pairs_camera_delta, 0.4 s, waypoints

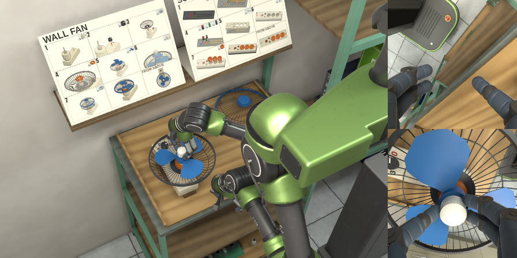R -42 75 1610, 1 65 76, 77 48 -42, 27, tips 0 -23 145, 12 21 146, -12 22 147. L 122 246 1560, 20 54 82, -85 -32 42, 51, tips 0 35 146, 12 -34 147, -12 -34 146. Base. Camera 2354, -1 -64 -77

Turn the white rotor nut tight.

R: position x=+0 y=+0 z=-1 rotation rx=+1.1 ry=+37.6 rz=+44.3 grip=-18 thumb thumb_x=+0 thumb_y=+13 thumb_z=-4 index index_x=+0 index_y=-10 index_z=-3 middle middle_x=+0 middle_y=-11 middle_z=-3 | L: position x=+0 y=+0 z=+0 rotation rx=+0.0 ry=-0.1 rz=+0.0 grip=+1 thumb thumb_x=+0 thumb_y=+0 thumb_z=+0 index index_x=+0 index_y=+0 index_z=+0 middle middle_x=+0 middle_y=+0 middle_z=+0 | base forward=+0 left=+1 turn_left=+0.0
